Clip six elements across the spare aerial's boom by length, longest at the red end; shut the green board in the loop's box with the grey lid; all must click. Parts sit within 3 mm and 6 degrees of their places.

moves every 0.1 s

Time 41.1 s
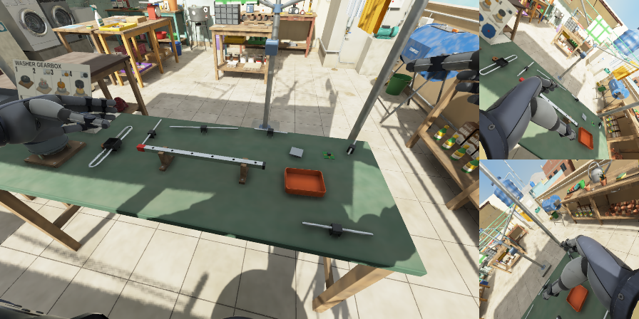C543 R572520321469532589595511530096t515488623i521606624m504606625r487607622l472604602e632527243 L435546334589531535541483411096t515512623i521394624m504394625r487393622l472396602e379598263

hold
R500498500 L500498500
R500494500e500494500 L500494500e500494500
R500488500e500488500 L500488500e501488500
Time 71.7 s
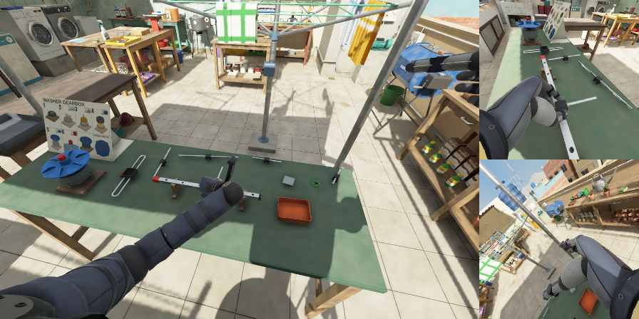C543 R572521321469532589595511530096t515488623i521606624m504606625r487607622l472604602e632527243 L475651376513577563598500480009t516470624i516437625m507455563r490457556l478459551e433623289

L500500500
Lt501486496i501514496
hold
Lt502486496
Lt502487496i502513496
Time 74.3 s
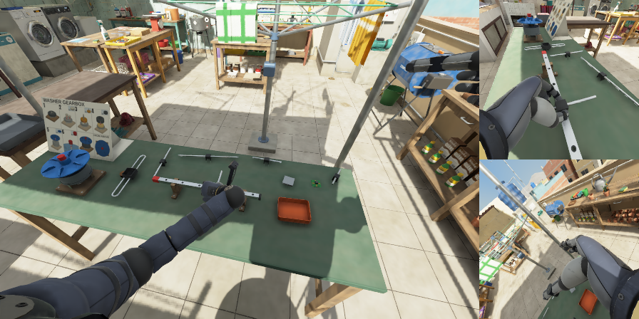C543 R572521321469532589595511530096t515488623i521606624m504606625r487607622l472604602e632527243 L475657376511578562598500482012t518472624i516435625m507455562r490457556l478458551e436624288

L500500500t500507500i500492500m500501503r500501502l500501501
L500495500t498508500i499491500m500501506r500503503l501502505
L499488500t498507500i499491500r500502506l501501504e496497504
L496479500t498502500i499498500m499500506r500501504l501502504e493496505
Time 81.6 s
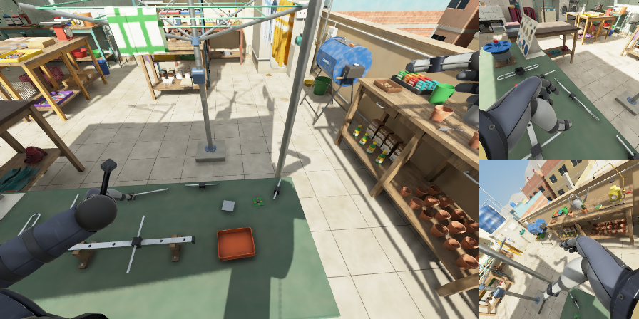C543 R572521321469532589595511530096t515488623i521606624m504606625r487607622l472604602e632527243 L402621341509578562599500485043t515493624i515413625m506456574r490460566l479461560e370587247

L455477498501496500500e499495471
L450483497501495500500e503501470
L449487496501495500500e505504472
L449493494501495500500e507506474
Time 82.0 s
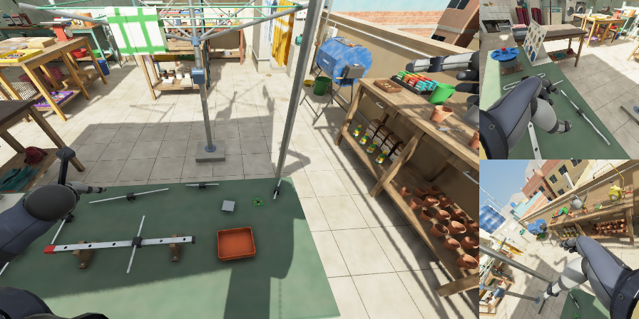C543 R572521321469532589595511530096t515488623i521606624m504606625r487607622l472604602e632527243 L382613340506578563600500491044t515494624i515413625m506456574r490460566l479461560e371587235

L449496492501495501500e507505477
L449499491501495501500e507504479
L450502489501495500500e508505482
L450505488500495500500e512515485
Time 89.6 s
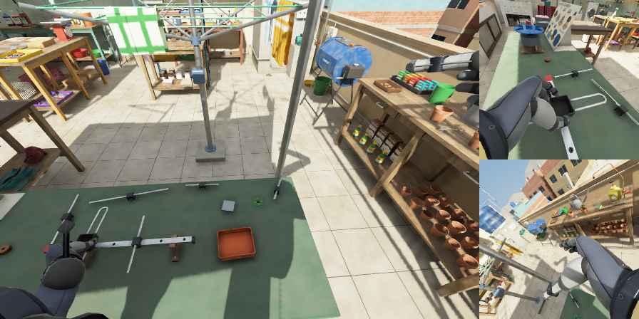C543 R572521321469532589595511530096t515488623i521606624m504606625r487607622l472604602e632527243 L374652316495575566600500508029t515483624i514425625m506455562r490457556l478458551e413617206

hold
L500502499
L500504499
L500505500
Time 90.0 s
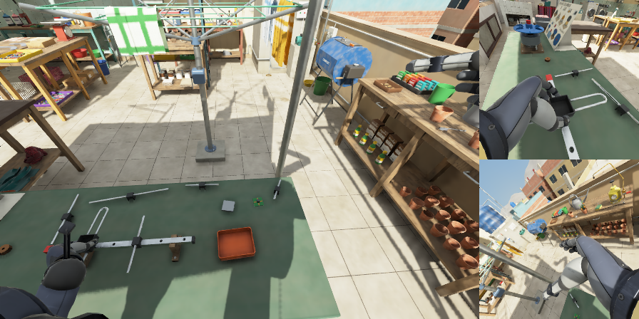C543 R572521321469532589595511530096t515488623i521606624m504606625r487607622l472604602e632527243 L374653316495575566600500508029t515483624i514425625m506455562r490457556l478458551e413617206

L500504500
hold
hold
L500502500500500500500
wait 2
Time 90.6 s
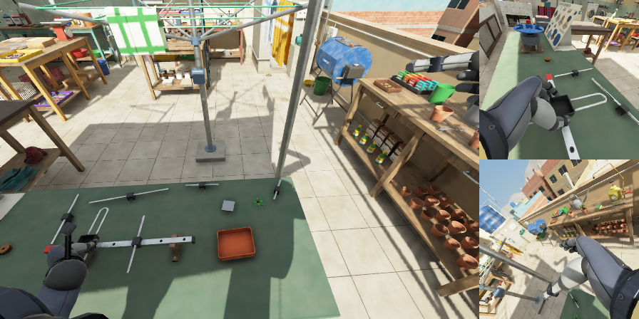C543 R572521321469532589595511530096t515488623i521606624m504606625r487607622l472604602e632527243 L374653316495574567600500508029t515483624i515425625m506455562r490457556l478458551e414618206

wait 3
L500504500t502467491i505532490
L500507500t502465490i505534489e499500500
L500510500
L500512501
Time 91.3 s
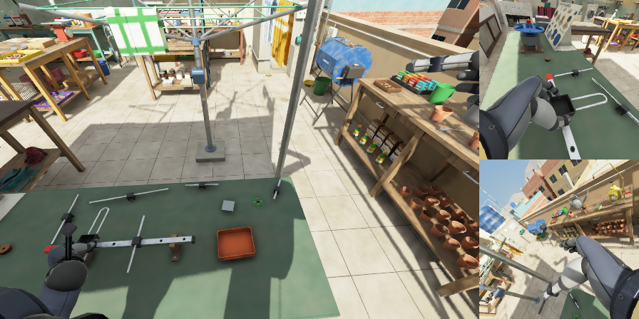C543 R572521321469532589595511530096t515488623i521606624m504606625r487607622l472604602e632527244 L374654316495574567600501507028t517483624i517425625m506455562r490457556l478458551e413617206

L500515501
L499516501
L499515501
L499514502
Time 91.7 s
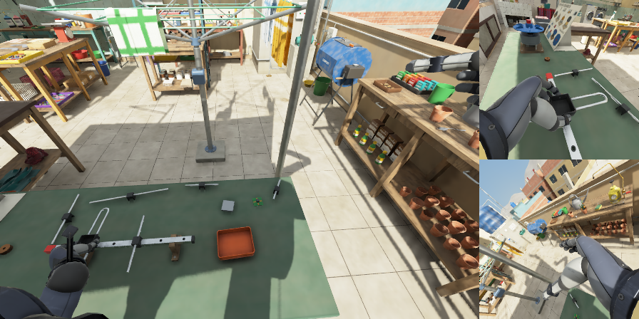C543 R572521321469532589595511530096t515488623i521606624m504606625r487607622l472604602e631527244 L373655316494573568600501507028t519483624i518425625m506455562r490457556l478458551e414618206

hold
hold
L499508502t499482496i500518496
L499502502t499500500i500501500
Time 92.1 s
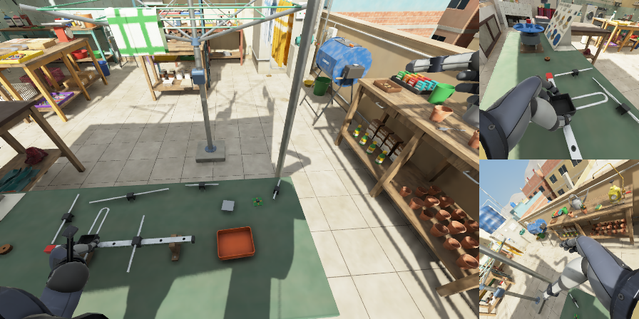C543 R572521321469532589595511530096t515488623i521606624m504606625r487607622l472604602e631527244 L374655316494573568600501507028t519483624i518424626m506455562r490457556l478458551e414618206

L499500502t500502500i500499500
L499499502t501502500i501498500
L500498501t501503500i501497500
L500497501t500507500i500492500m500500502r500501502l500501501
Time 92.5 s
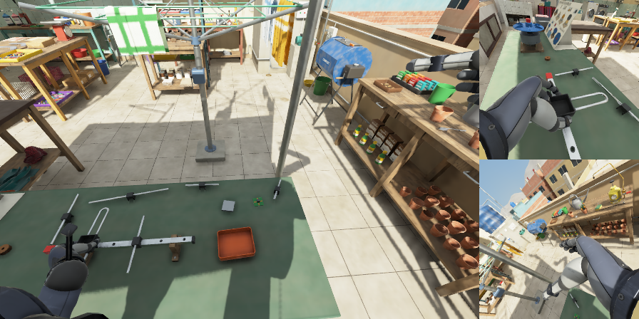C543 R572520321469532589595511530096t515488623i521606624m504606625r487607622l472604602e632527243 L374655316495574567600500508033t519486624i518422626m506455562r490457556l478458551e414618206

L500493500t498509500i498491500m500501506r500503503l501503503
L499488501t497506500m500500507r500502506l501502505e492495499
L496480502i498497500m500500506r500501504e487493501
L490474505t498500500m500500506r500500503l500500502e482493505
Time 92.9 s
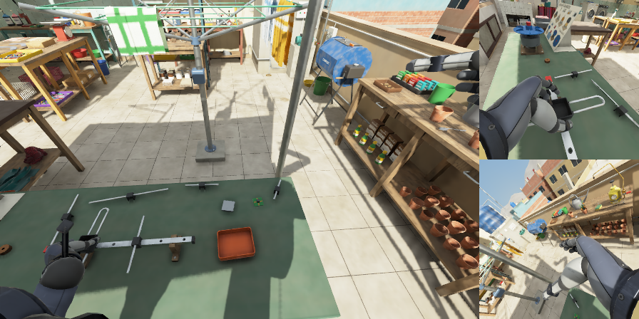C543 R572521321469532589595511530096t515488623i521606624m504606625r487607622l472604602e632527243 L373650316495574567600500508045t516494624i516413626m506456569r490460561l479461555e411616206

L477473512499499500500m500501505r500500502l500500503e475494514
L464475519499498500500t499495500i499503500r500500505l500500504e469493523
L456483524499497500500t500488500i500511500r500500504e468493529
L453492525499497500500i500511500e471494531
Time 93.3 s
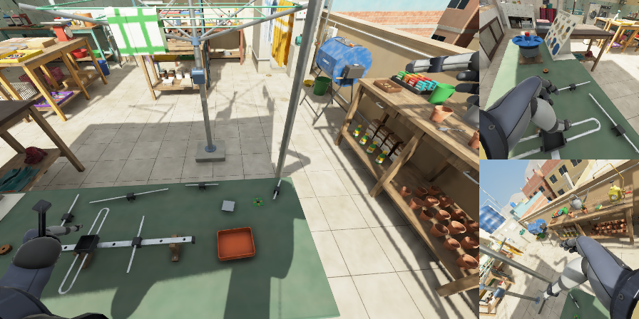C543 R572521321469532589595511530096t515488623i521606624m504606625r487607622l472604602e632527243 L360640323493575566599500510038t515489624i515416626m506457574r490460565l478461559e399614215

L452501525499497500500t500490500i500511500e476495531
L453507524499497500500t500497499i500504499e480496531
L455515522499497500500t501486497i501514497m500500498r500500498l501500498e484497531
L458522521t500498500i500502500m500500501r500500501l501500500e488498531
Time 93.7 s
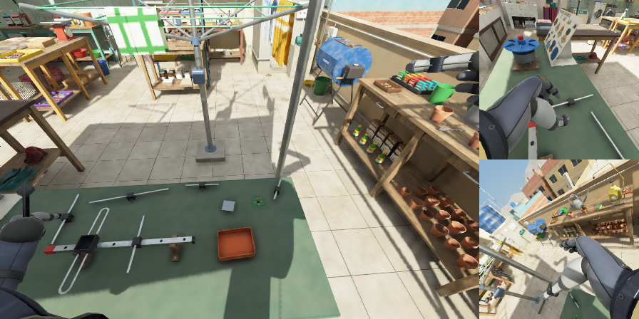C543 R572521321469532589595511530096t515488623i521606624m504606625r487607622l472604602e632527243 L340643333491576564599500514021t515479624i516428625m506457574r490460566l479461559e390611228

L463531519499498500500t501493499i501510499m500500499r500500499l500500499e493501531
L469539516499498500500t499504501i499495501m500500501r500500501l500500501e498505530
L480540510e504507524
L489535505500499501500e507508517
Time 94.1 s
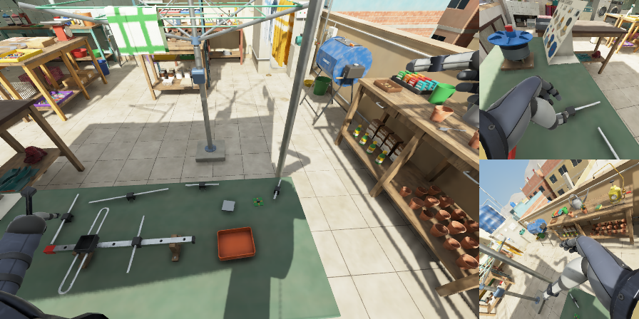C543 R572521321469532589595511530096t515488623i521606624m504606625r487607622l472604602e632527243 L327657340490577563599499516018t515477624i515430625m506457574r490460566l479461559e389612240

L497526502t500502501e507507511
L500517500
L501508500
hold
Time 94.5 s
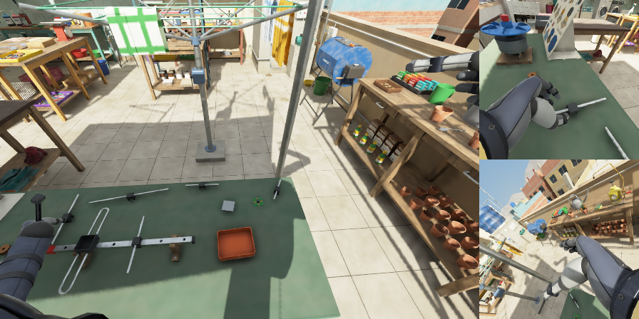C543 R572521321469532589595511530096t515488623i521606624m504606625r487607622l472604602e632527243 L325665341489577563599500517021t515479625i515428625m506457574r490460566l479461559e390615243

hold
hold
L498508511500499500500
L496515522t500495500i500503500
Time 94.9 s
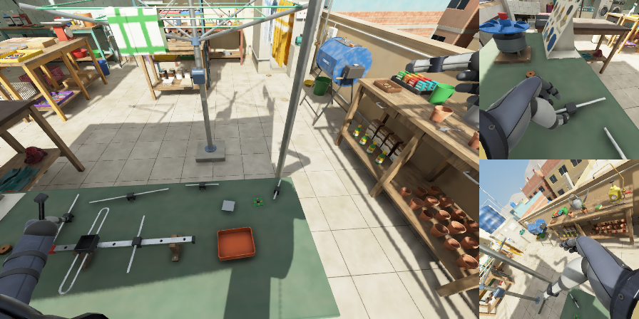C543 R572521321469532589595511530096t515488623i521606624m504606625r487607622l472604602e632527243 L325667344489577563598500517021t515478625i515428625m506457574r490460566l479461559e391615246

L496516523t500494500i500510500
L497513516t500494500
L498508507t500495500i500505500
Lt500496499i500502499
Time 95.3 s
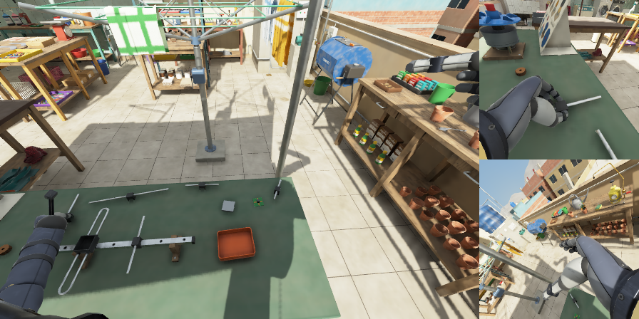C543 R572521321469533589595511529096t515488623i521606624m504606625r487607622l472604602e632527243 L324672350489577563598500517011t515472625i515435625m506457574r490460566l479461559e393616256

Lt501485496i502513496m500500498r500500498l500500498
L501499499t502475491i504524491m500500497r500500497
L501495500t503472489i505529488m500500497l501500497
L501490500t503472489m500500497r500500497
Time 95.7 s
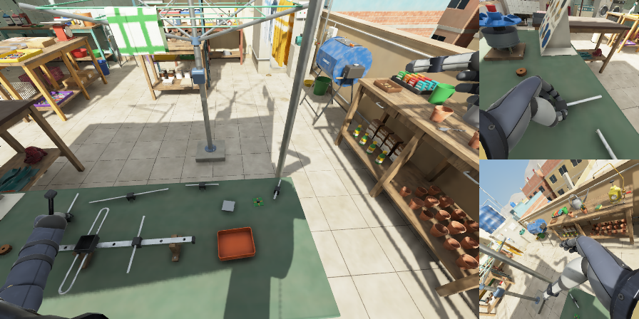C543 R572521321469532589595511530096t515488623i521606624m504606625r487607622l472604602e632527243 L324671349489577563598500517008t515470624i516437625m506456571r490460563l479461557e393616255

L503479500t503473490i505526489m500500497r500500497l501499498
L508469499t502475491i503524490m500500497l500500498e491494485
L517461497500501500500t502477492i504522492m500500497r500500497l500500498
L526458495t502480493i503519493m500500497l500500498
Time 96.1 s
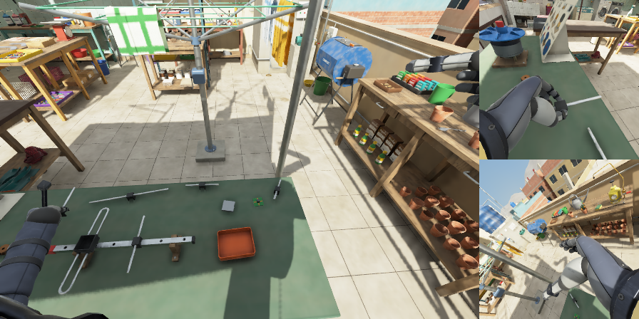C543 R572521321469532589595511530096t515488623i521606624m504606625r487607622l472604602e632527243 L329657349489577563599500517008t515470624i515437625m506456567r490460560l479460554e390614249

L535461493500501500500t502482494i503517494m500500497r500499497l500499498
L541467491500502500500t502485495i503515495m500500497l500499498e503501478
L545473488t502486496i503514496r500499498l500499498e505502477
L547478486500502499500i502514496m500499498e508505478
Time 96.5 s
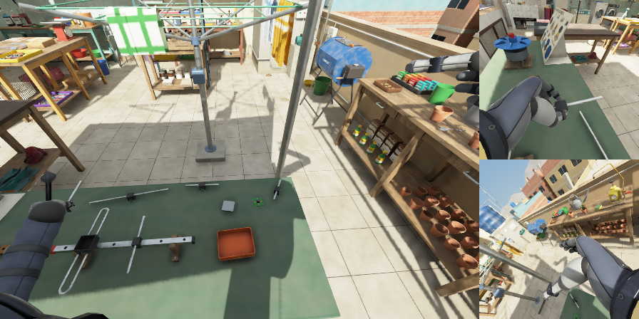C543 R572521321469532589595511529096t515488623i521606624m504606625r487607622l472604602e632527243 L346643344490577564599500515009t515470624i516437625m506456564r490459557l478459552e391615240

L548483483500502499500t502483495i502517494r499499499l500499499e511507478
L549487481500502500500m500499499e513507478
L549492478500503500500r499499499e516507476
L549496476t502484495r500498499e518507475
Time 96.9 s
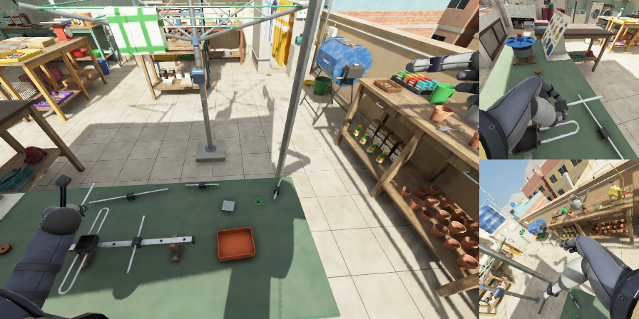C543 R572521321469532589595511529096t515488623i521606624m504606625r487607622l472604602e632527243 L367638336492577564599500512009t515470624i516437625m507455563r490458556l478458551e397618230

L547500473500502499500e519506473
L546504471500502499500e521504470
L544511470500503500500e524502467
L540517470e526500466
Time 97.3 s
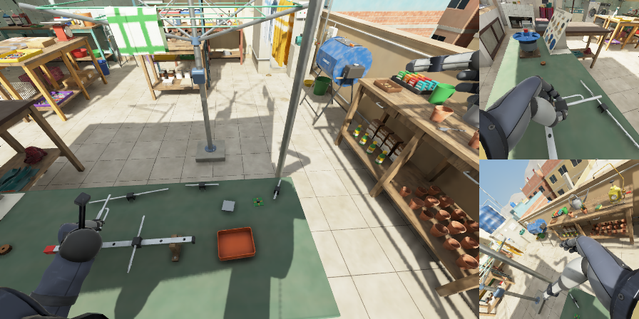C543 R572521321469532589595511529096t515488623i521606624m504606625r487607622l472604602e632527243 L386641323494577564600500509009t516470624i516437625m507455563r490457556l478458551e406619218

L531522475500502500500t502482494e523499471
L521524483e518498478
L511521491
L504515496
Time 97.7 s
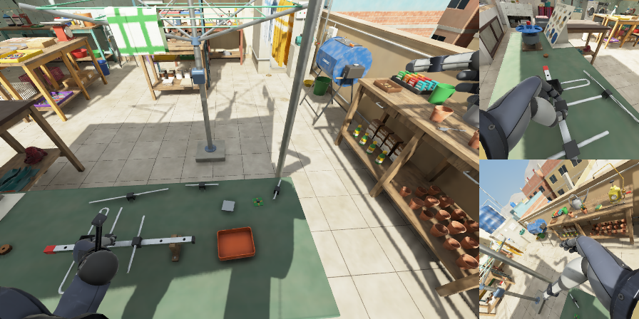C543 R572521321469532589595511530096t515488623i521606624m504606625r487607622l472604602e632527243 L394650317495576564600500508009t516470624i516437625m507455563r490457556l478458551e414619208

L500508499
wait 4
L500500500
hold
hold
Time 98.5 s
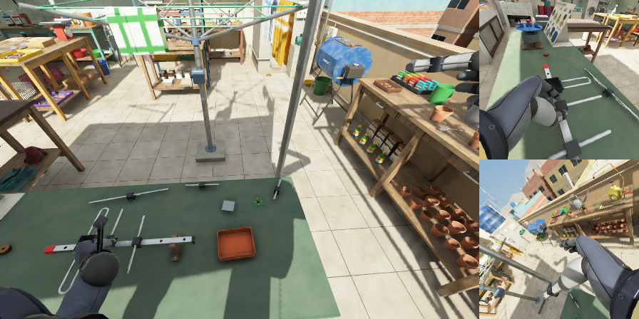C543 R572521321469532589595511530096t515488623i521606624m504606625r487607622l472604602e632527243 L394651317495577564600500508009t516470624i516437625m507455563r490457556l478458551e415619208

L500503500498499499500
L500506500497498499500
L500508501
L500509500
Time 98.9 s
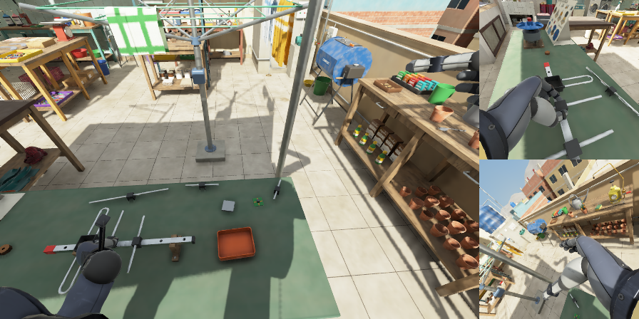C543 R572521321469532589595511530096t515488623i521606624m504606625r487607622l472604602e632527243 L394653317495578562600499509009t516470624i516437625m507455563r490457556l478458551e415620209

L500509500
L500509500t502479493i503521492
L500509500t503470488i505529487e499500501
L500508500t504469487i506530486
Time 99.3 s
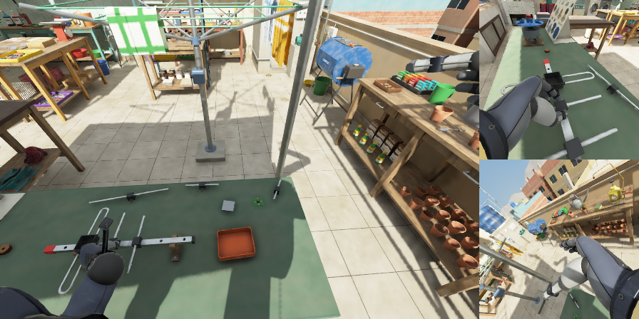C543 R572521321469532589595511530096t515488623i521606624m504606625r487607622l472604602e632527243 L394657317494578562600500509009t516470624i515437625m507455563r490457556l478458551e416621209

L500509499499500500500t504468487i506531486
L500512500
L500514500
L500515500
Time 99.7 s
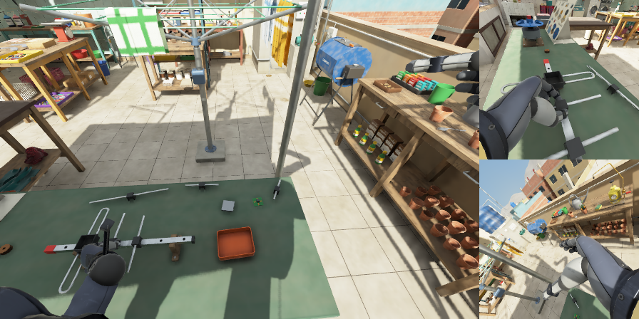C543 R572521321469532589595511530096t515488623i521606624m504606625r487607622l472604602e632527244 L393657318494578563600501509008t518469624i516437625m507455563r490457556l478458551e416621210

hold
L500515501
hold
hold
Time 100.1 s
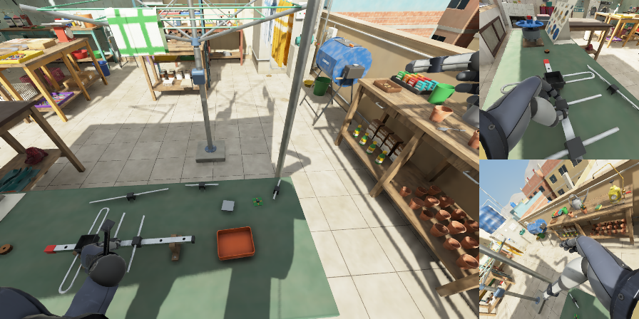C543 R572521321469532589595511530096t515488623i521606624m504606625r487607622l472604602e631527244 L393658318493577563600501509008t518469624i516437625m507455563r490457556l478458551e416621210

L500509501t500483495i502517495
L500504501t500499500i500501500
L499502501t500502500i500499500
L500501501t500503500i500498500
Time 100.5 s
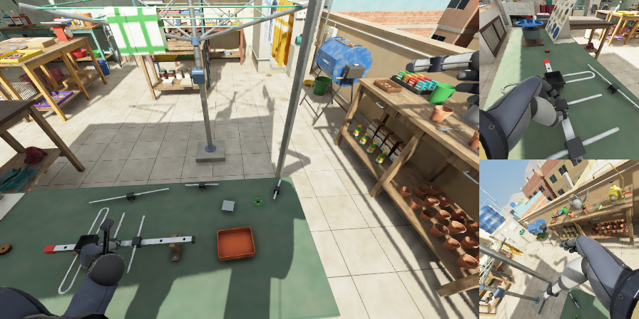C543 R572521321469532589595511530096t515488623i521606624m504606625r487607622l472604602e632527243 L394657317494578562600500509011t518471624i516436625m507455563r490457556l478458551e416621209

L500500501t500503500i500496500
L500499501t500506500i500493500m500501503r500501502l500501501
L500494500t498506500i499492500m500501507r500500504l500500503e496498501
L500488501i499495500m500502507r500501504l500501503e493497501
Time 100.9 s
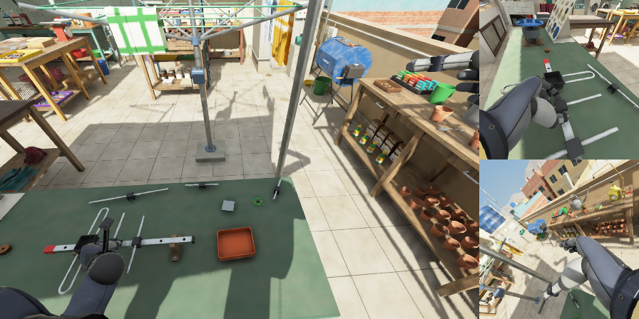C543 R572521321469532589595511530096t515488623i521606624m504606625r487607622l472604602e632527243 L394656317494579562600500509019t517477624i516429625m507456566r490457558l478459552e416621209

L502481505498502500500t498502500m500500506r500503504l501502506
L505477511496506500500m500500505r500503504
L509477519493510500500i500501500r500501504l500500503
L513480525490513500500r500499503l500500502e474501534
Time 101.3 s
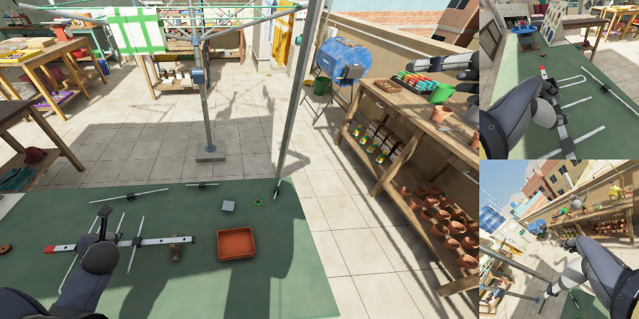C543 R572521321469532589595511530096t515488623i521606624m504606625r487607622l472604602e632527243 L396648321499582557600500502022t516479624i515427625m507457573r490460563l478461558e410621215

L515485528489515500500r500500502e473500539
L515488527489515501500r500500502e477499539
L515491526490515501500e481498539
L516492525490515502500m500500501e484497539
